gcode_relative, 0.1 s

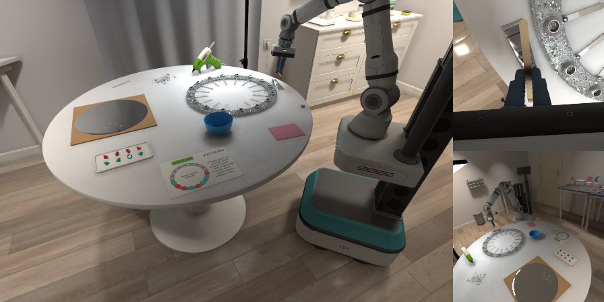R 519 -184 79, 9 12 -99, 91 40 13, 9. Base. Camera 260 1097 557, 32 -72 -62, -92 -39 -2

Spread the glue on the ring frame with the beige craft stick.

G91 G1 X-3.3 Y-7.0 Z-14.2 A-1.4 B0.8 C5.0 S6.5
